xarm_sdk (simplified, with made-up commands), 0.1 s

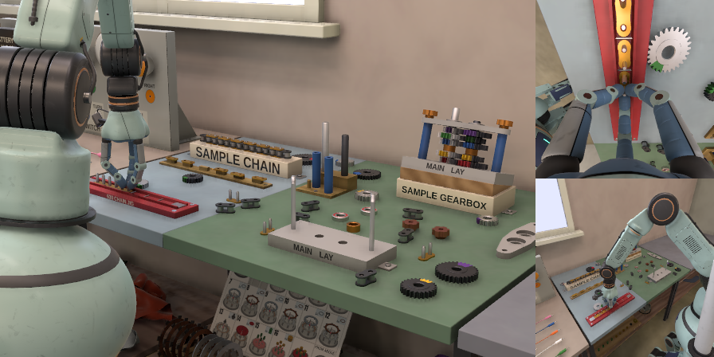R 350 292 37, 0 1 -100, 86 -52 -1, 3, tips 0 -10 146, 8 4 147, -9 5 147. Base. Camera -628 -909 480, 73 62 -28, 64 -77 -1
arm.set_servo_cartesian([349.8, 291.8, 37.2, -179.6, -0.2, 58.8])
arm.set_gripper_position(21)
arm.move_thumb(0.0, -9.7, 146.3)
arm.move_index(8.0, 4.4, 146.9)
arm.move_middle(-9.1, 5.0, 146.6)
base.move(0.0, 0.0, 0.0)

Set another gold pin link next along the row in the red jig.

arm.set_servo_cartesian([349.8, 291.9, 37.0, -179.6, -0.2, 58.8])
arm.set_gripper_position(71)
arm.move_thumb(0.0, -14.2, 146.3)
arm.move_index(13.0, 6.9, 146.8)
arm.move_middle(-13.6, 7.6, 146.6)
base.move(-0.2, 0.1, 0.0)
